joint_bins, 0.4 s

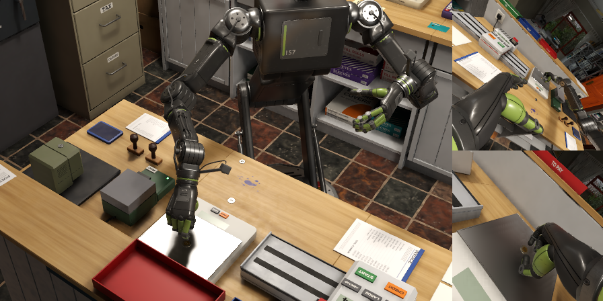R joints 52 45 -38 63 36 -53 31, 668 -459 65, 19 -2 -98, 92 -35 19, 13, tips 17 26 106, 18 65 106, 6 43 72, -10 40 64, -21 39 58. L joints 39 32 -16 114 -97 71 -111, 456 55 283, -26 -92 -29, -96 21 21, 96, tips 15 12 123, 21 -106 124, 4 -106 125, -13 -107 122, -28 -104 102. Torso joints 385. Camera 1791 -547 1327, -75 13 -65, 16 99 0

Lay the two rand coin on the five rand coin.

63 164 150 214 89 167 192 42 128 127 129 128 130 129 128 128 130 128 128 129 128 128 129 128 128 128 127 128 128 128 255 128 128 128 128 128 128 128 128 128 128 128 128 128 128 128 128
